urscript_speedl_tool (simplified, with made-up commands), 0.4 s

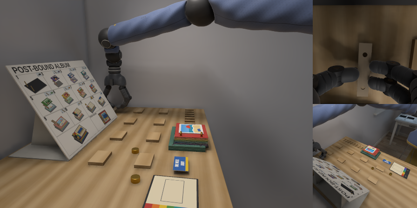R -205 272 1056, 0 100 0, 98 0 -20, 15, tips 0 -21 158, 15 16 160, -15 16 160. Base. Camera 295, 0 23 97, 100 1 0

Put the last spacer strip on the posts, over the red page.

speedl(in_tool([-0.069, 0.079, -0.126, -0.02, 0.00, 0.22]), a=5)
rq_move(255)
set_thumb([0.000, 0.000, 0.000])
set_index([0.000, -0.003, 0.000])
set_middle([0.000, 0.000, 0.000])
set_base([0.000, 0.000, 0.000])
